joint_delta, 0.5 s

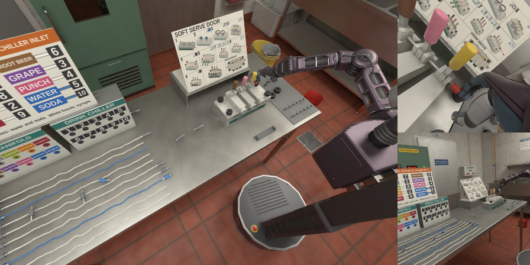R joints 106 13 -112 86 72 -54 64, 578 55 954, 0 -3 -100, 94 34 -1, 28, tips 13 19 104, 20 59 105, 6 60 105, -8 34 55, -18 33 50. Torso joints 618. Base. Camera -60 638 1703, 48 -18 -86, -29 -96 4

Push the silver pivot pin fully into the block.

R498480506492498491511500t500500500m500501500r500500500l500500500
